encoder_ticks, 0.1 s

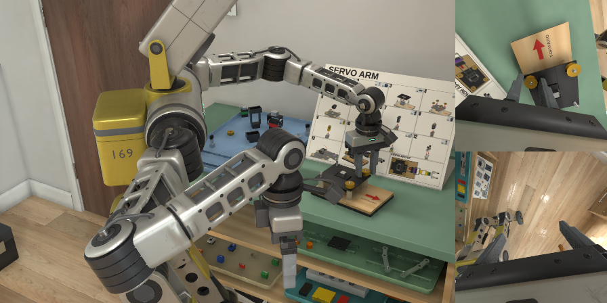R joints 98 110 -74 133 -75 109 -154, 219 -409 249, 0 0 -100, 0 -100 0, 110. L joints 85 25 -99 68 -90 78 -36, 546 153 71, 0 0 -100, -98 -19 0, 32. Torso joints 412. Base. Camera 90 -1194 876, 5 88 -46, 99 -9 -6
3158,3299,1209,3566,1191,3284,290,110,3014,2335,925,2819,1023,2936,1638,32,412,0,0,2048

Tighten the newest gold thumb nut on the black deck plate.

3159,3298,1210,3566,1192,3285,291,110,3013,2334,928,2818,1021,2938,1934,32,412,0,0,2048
